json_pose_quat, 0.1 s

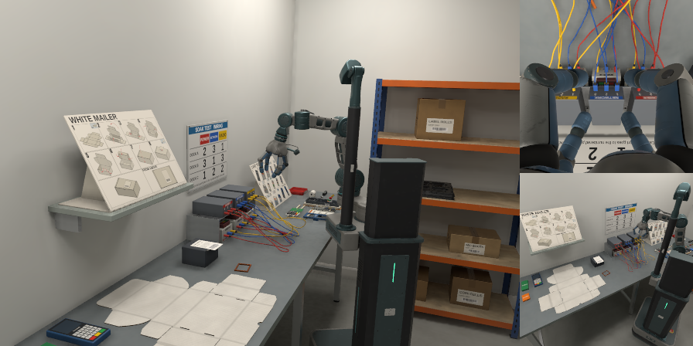R 222 463 328, 13 24 -96, -30 93 19, 70, tips 0 -44 157, 44 0 157, 0 44 157, -44 0 157. Base. Camera -1812 789 731, 97 -13 -20, -13 -99 3
{"arm": {"position": [0.222, 0.463, 0.328], "rotation": [0.080, -0.145, 0.980, 0.109], "gripper": 0.070, "thumb": [0.000, -0.044, 0.157], "index": [0.044, 0.000, 0.157], "middle": [0.000, 0.044, 0.157], "ring": [-0.044, 0.000, 0.157]}, "base": [0.000, 0.000, 0.000]}

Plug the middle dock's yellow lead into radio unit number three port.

{"arm": {"position": [0.216, 0.452, 0.328], "rotation": [0.078, -0.145, 0.981, 0.104], "thumb": [0.000, -0.045, 0.157], "ring": [-0.045, 0.000, 0.157]}}
